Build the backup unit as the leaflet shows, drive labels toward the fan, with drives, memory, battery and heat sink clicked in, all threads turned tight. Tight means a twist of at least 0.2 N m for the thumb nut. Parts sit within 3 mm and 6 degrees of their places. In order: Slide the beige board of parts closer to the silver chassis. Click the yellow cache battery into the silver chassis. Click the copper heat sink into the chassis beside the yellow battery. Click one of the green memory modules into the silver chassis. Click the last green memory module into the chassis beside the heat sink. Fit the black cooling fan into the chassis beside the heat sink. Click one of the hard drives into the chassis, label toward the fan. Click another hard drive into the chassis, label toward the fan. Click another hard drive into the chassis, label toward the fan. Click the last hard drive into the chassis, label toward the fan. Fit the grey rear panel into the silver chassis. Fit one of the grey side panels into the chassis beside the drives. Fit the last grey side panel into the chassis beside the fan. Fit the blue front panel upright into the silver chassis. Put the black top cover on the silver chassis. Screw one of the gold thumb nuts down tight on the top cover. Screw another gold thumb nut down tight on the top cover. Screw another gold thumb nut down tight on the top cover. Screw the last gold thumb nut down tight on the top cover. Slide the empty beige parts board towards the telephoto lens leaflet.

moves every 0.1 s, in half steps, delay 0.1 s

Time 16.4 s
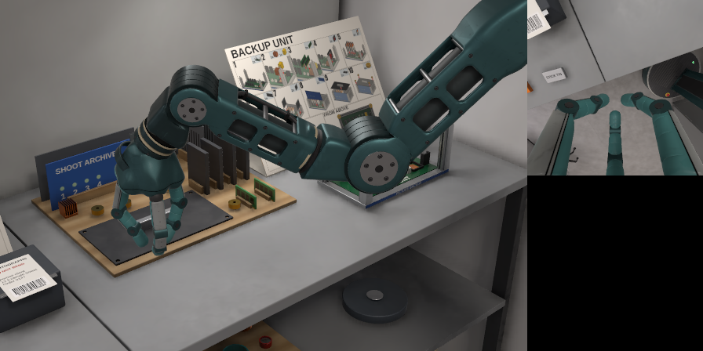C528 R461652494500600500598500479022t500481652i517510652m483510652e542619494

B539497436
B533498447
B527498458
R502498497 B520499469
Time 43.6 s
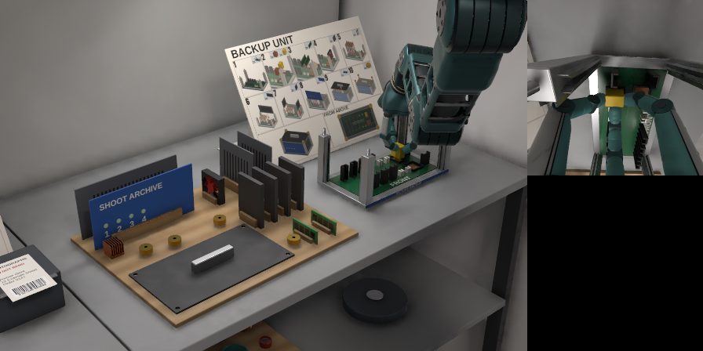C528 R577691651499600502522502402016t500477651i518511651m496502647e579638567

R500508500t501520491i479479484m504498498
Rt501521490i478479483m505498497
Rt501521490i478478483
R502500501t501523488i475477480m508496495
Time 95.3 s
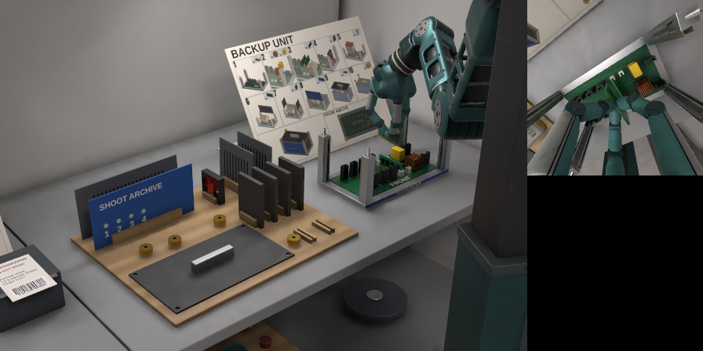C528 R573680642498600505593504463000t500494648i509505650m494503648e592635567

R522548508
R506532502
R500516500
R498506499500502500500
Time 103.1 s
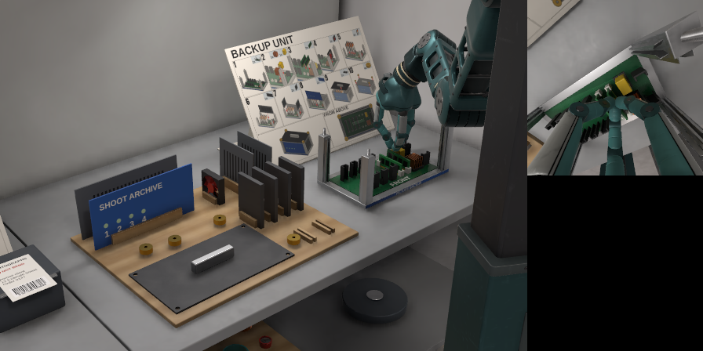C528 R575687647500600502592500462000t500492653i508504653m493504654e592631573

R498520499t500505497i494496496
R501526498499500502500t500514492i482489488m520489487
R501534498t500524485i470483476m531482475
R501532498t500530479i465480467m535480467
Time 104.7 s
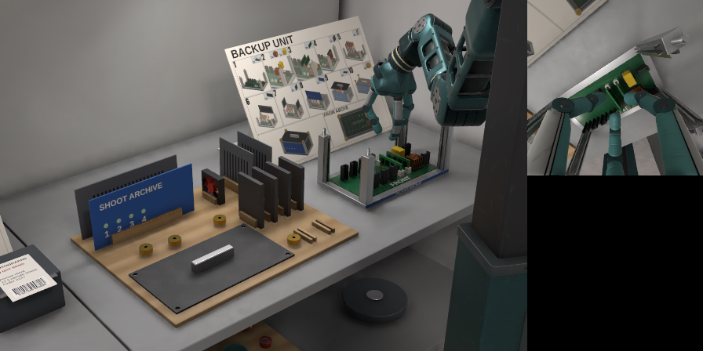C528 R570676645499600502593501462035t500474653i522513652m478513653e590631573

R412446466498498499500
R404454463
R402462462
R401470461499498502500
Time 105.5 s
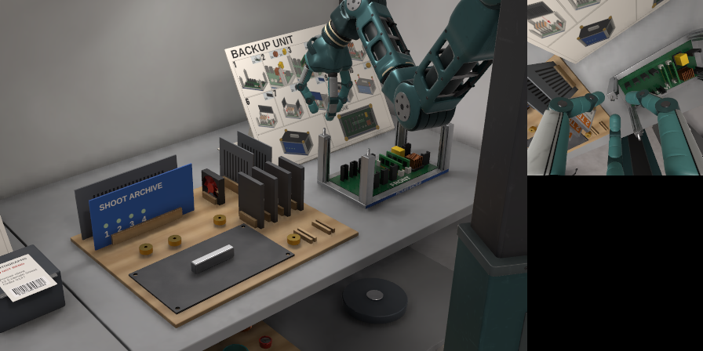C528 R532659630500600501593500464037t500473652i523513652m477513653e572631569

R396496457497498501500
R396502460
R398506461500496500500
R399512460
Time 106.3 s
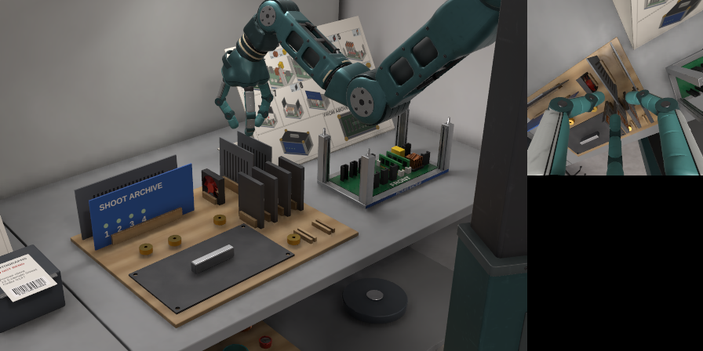C528 R488663612501600500595499468038t500473652i523513652m477513653e548623563

R429558473502498501500
R450562480
R472560491
R488548496
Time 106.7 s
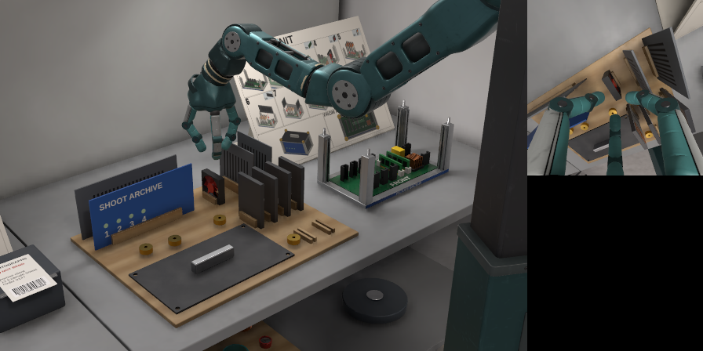C528 R475673607501600500595499469038t500473652i523513652m477513653e543620561

R497532501
R500516500
R503506499
hold
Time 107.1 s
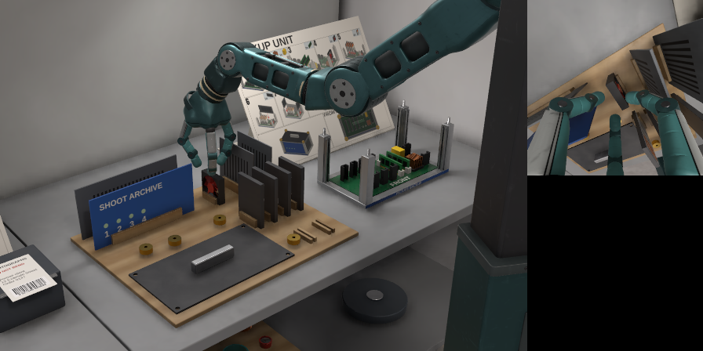C528 R473680607501600500595500469038t500473652i523513652m477513653e542620561

hold
R502512501
R502524501
R502534501
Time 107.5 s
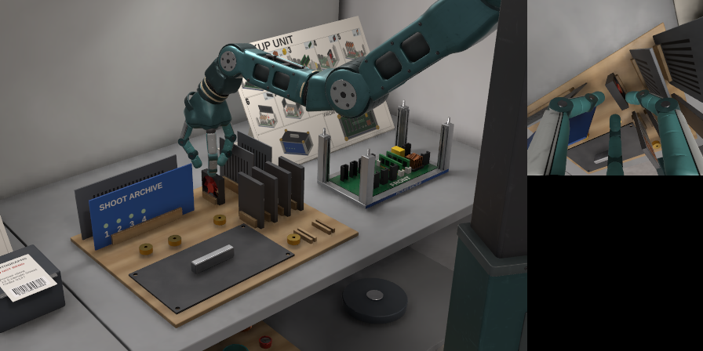C528 R474682607500600500595500469038t500473652i523513652m477513653e543620561

R500538500t500503500i498499500m503498500
R500534500t500503499i496498499m505497498
R500524500t500512495i485491493m516491492
R500512500499500502500t500502500i498499500m501499500
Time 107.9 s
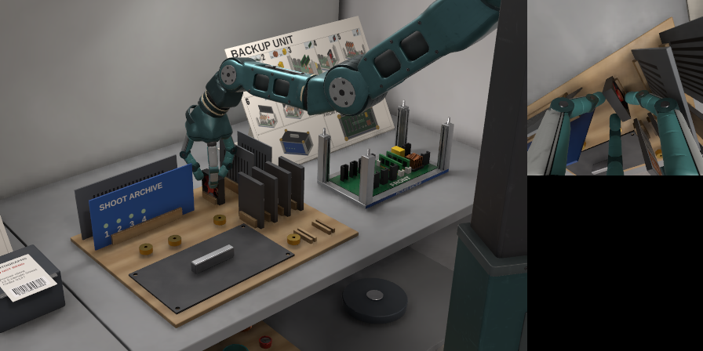C528 R474688607500600500595500469033t500475652i522513652m479512652e542619561

Rt500507497i491495496m509495496
Rt500512495i484491492m516491492
Rt500518491i478487486m522487486
Rt500520489i472484480m526485481
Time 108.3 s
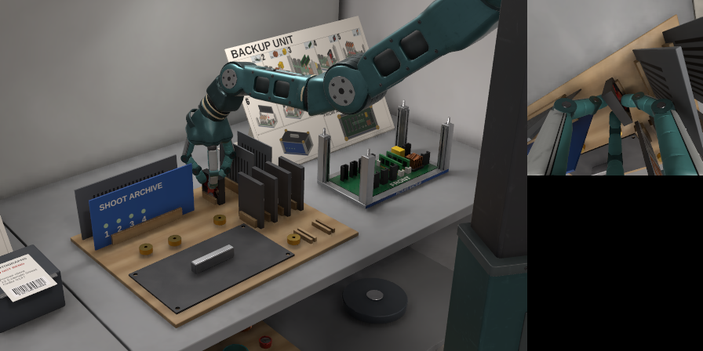C528 R474689607500600500595500469018t500483649i517510650m487508649e542619562

Ri471483479m524486481
Ri470483478
Rt500511493
hold
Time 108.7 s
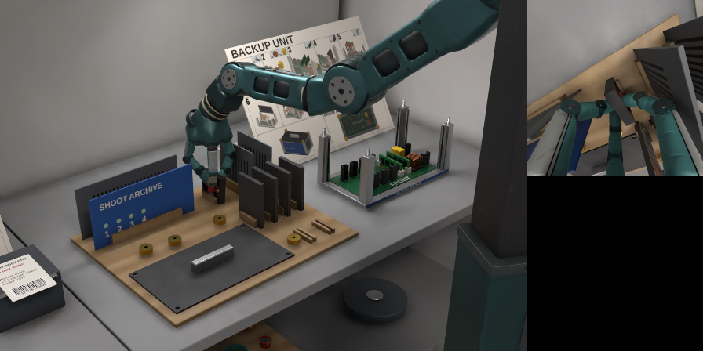C528 R474689606500600499595500468010t500492646i518511650m492505647e542619562

hold
R502490501
R502478501
R501468503
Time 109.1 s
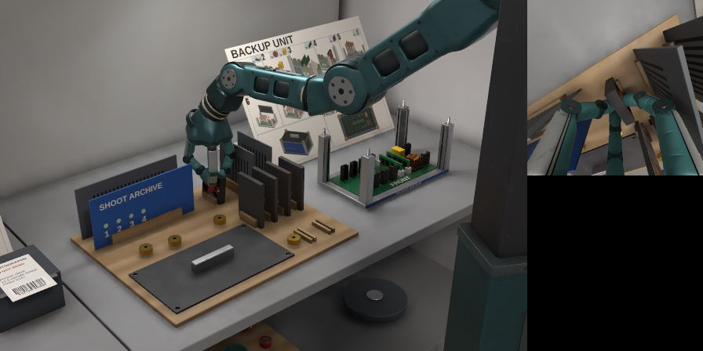C528 R474689606500600499595500468009t500492645i518511650m492505647e542619562

R502464501
R500468500
R498478499
R498488499
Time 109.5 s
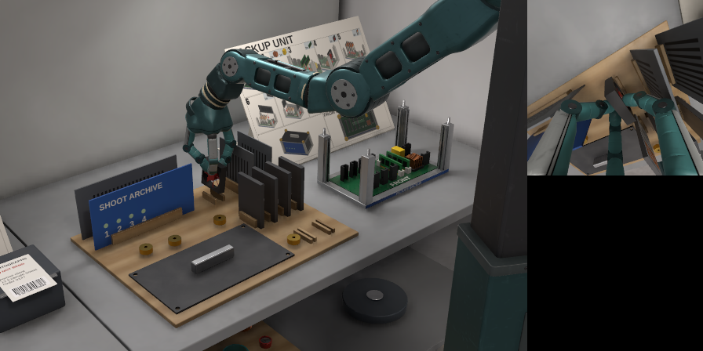C528 R474682607500600500595500468009t500492645i519511650m492504647e543620561

hold
hold
hold
R502484501
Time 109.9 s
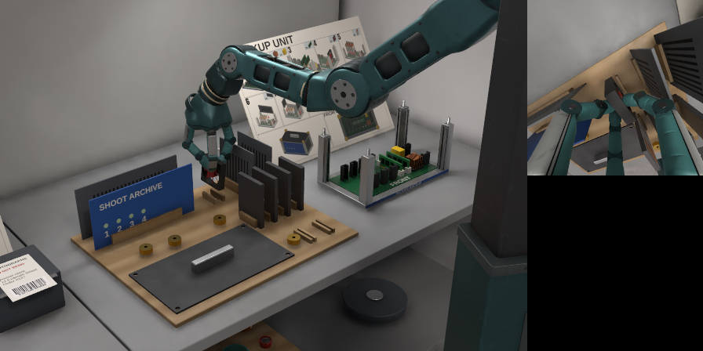C528 R474681607500600499595500469009t500492645i519511650m492504647e543620561

R502466501
R508440503
R515420506
R531406512499502497500
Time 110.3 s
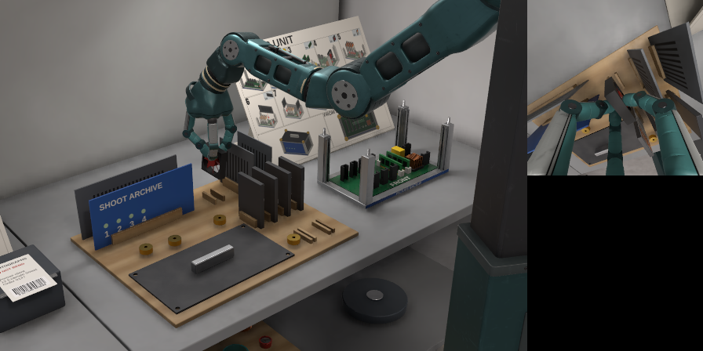C528 R475672607499600500595500469009t500492645i519511650m492504647e543621561

R548404518
R567414527
R582430532499500497500
R593448535501502496500
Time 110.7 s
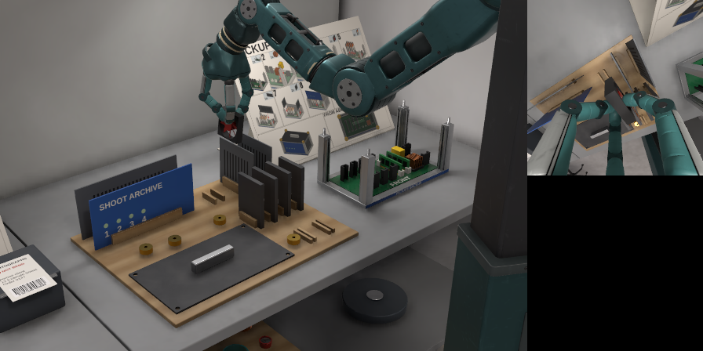C528 R487653612500600500595500468009t500492645i519511650m493504647e548622565

R600462538
R604476540498502496500
R607486542498502496500
R608496540499502494500
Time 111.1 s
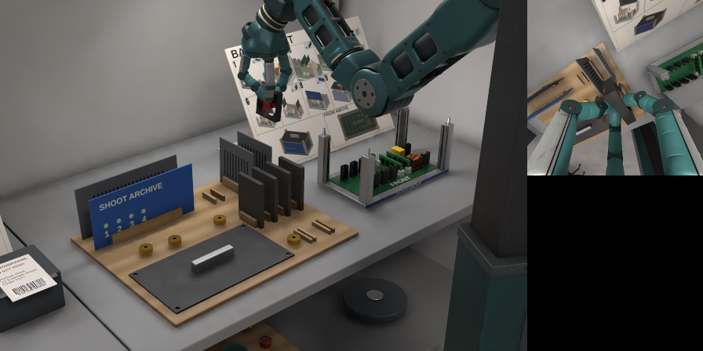C528 R505647619502600500594498466009t500492645i519511650m493504647e555624568

R608504540
R607510542501502496500
R605516541
R605520541501502496500
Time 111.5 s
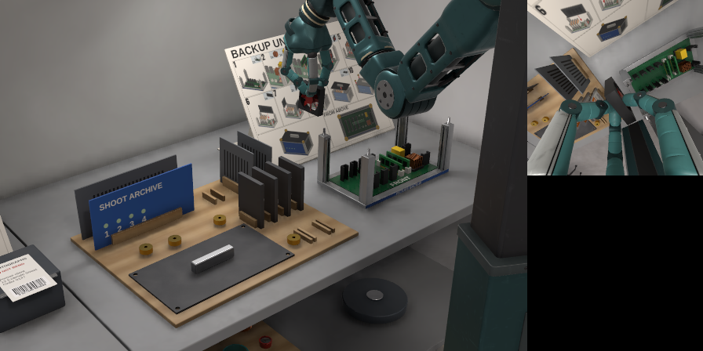C528 R528648628504600501594496465009t500492645i519511650m493504647e565626572

R605524541
R604528540499502497500
R602532539501502496500
R600536538501502496500
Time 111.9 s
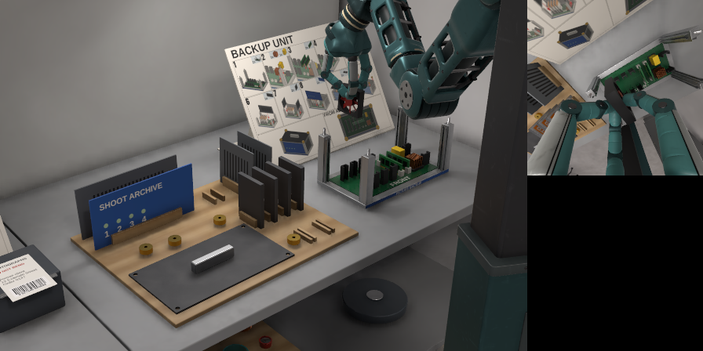C528 R549653636506600500593494464009t500492645i519511650m493504647e576628575

R600540538
R598544538499502497500
R596548537501502496500
R590552535
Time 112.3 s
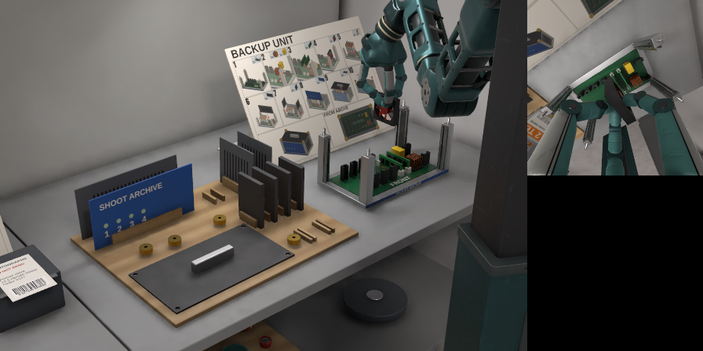C528 R569662644508600500593492463009t500492645i519511650m493504647e586628576

R582554532
R565554525501502498500
R546550517
R525542510
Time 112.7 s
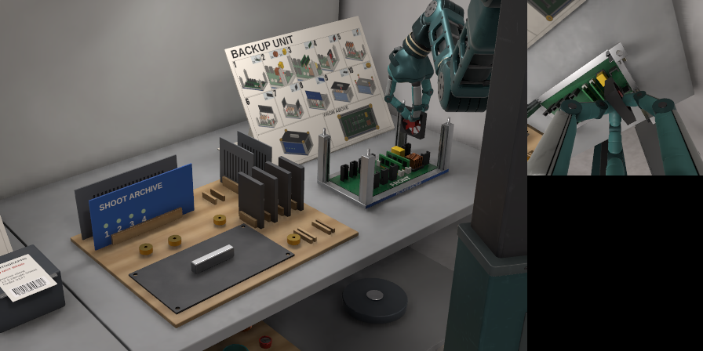C528 R585673650510600500592491462009t500492645i519511650m493504647e593627578

R509530504
R500516500501500498500
hold
hold
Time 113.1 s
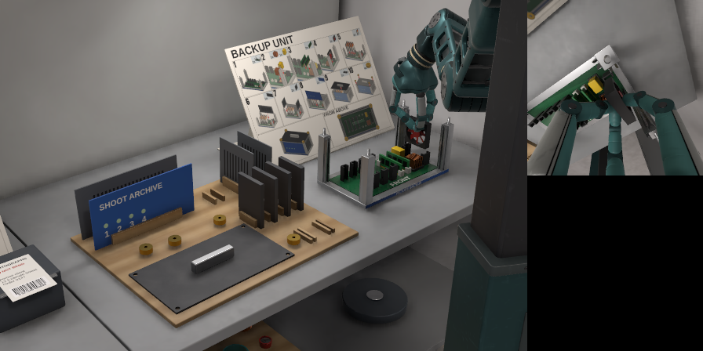C528 R587678651510599500592491462009t500492645i519511650m493504647e595627578

hold
R500502500499500497500
R499502502496500495500
R498502503493500493500
R497502505493500493500
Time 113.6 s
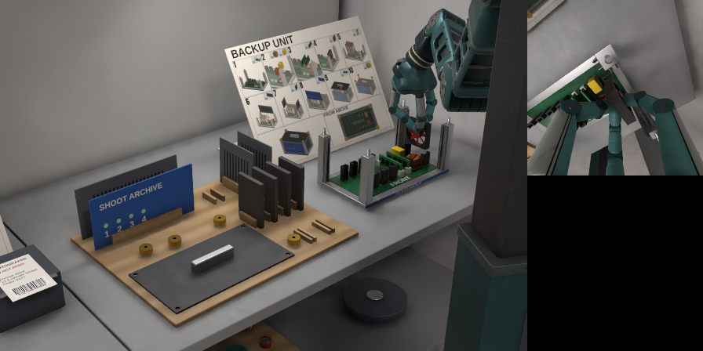C528 R587679651512599499592489462009t500492645i519511650m493504647e594627579

R497504505493500493500
R496504502495500494500
R496508502495496494500
R497512501493494495500
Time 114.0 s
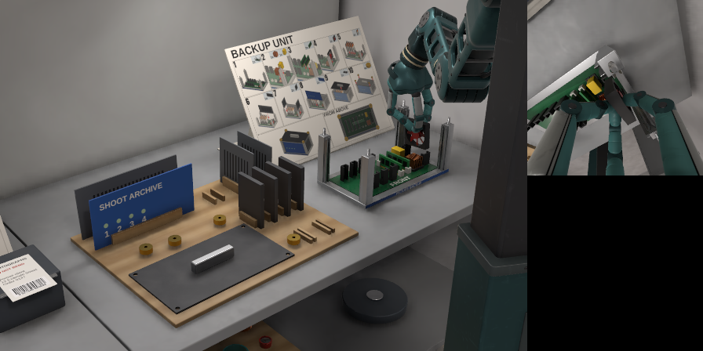C528 R586680652518598494591481463009t500492645i519511650m493504647e592623583

R497510505495498497500
R495506507497502498500
R496504502503504502500
R501504498510504507500
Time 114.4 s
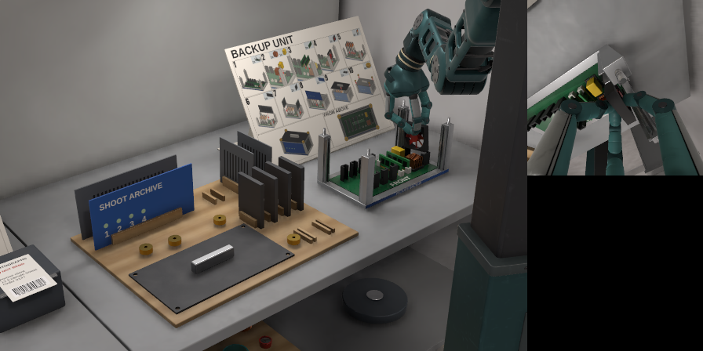C528 R585682652520598491591478465009t500492645i519511650m493504647e591621585

R505504493512504508500
R503504495510502507500m520489484
R502504497507498507500
R504506498505496506500
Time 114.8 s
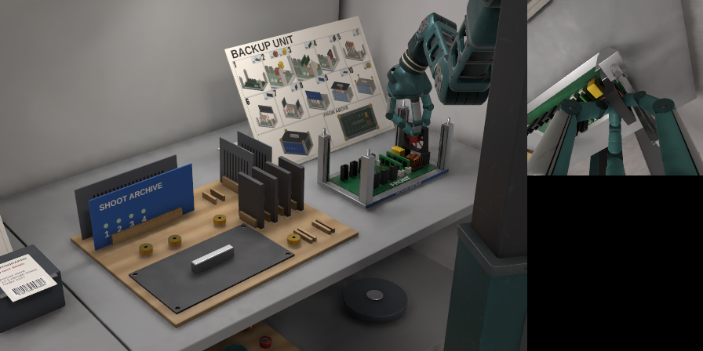C528 R586682652515599497591485461009t500493645i519511650m493504646e593625581

R503506495505498503500
R503506495505500503500
hold
hold
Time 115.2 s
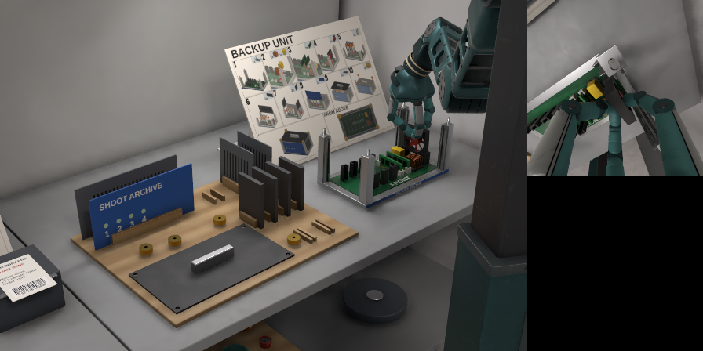C528 R586683651512599501592489462008t500493645i519511650m493504646e594627578

hold
R500508500
R500518500
R500520500
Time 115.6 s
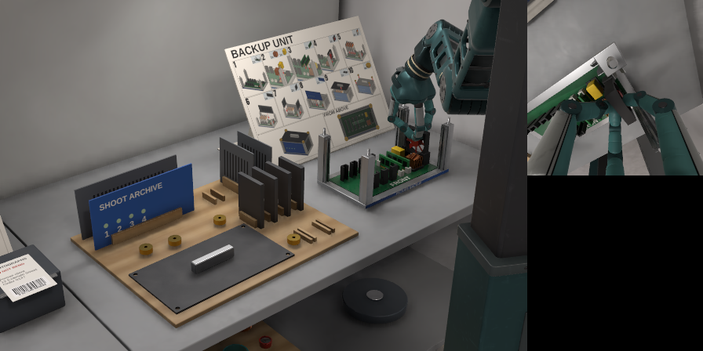C528 R586685651511599501592490462008t500493645i519511650m493504646e594628577

R500518500
R500516500
R501514498
R501508498
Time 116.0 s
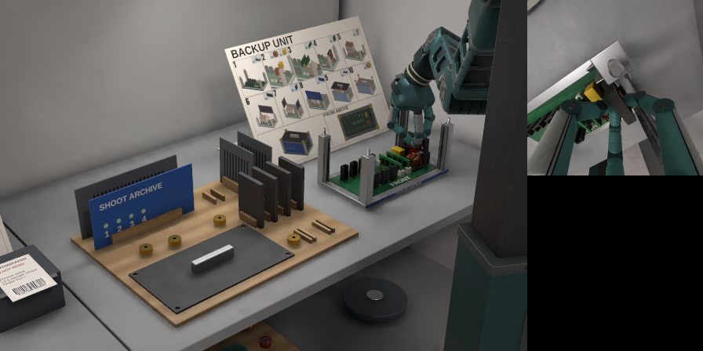C528 R586689651511599501592490462008t500493645i519511650m493504646e594628577

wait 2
Rt500507496i471483481m517490487
Rt500497501i483490491m505497496
Rt500485506i498499500m490506504
Rt500481507i504502502m484509506
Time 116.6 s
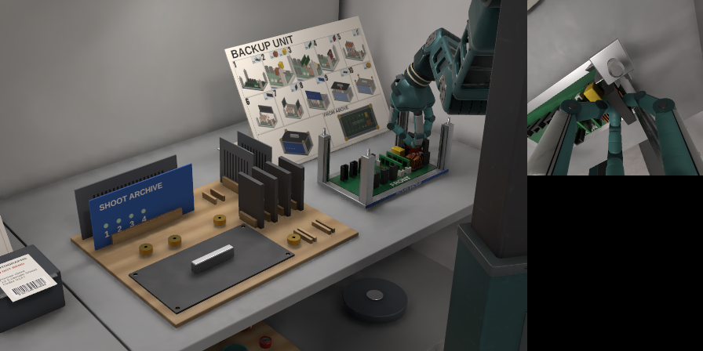C528 R586689651511599502592490462012t500489646i519511651m492505647e594628577

Rt500481507i505503502m482511507
Rt500490503i505503502
Rm496503501
Rt500494502i501500500
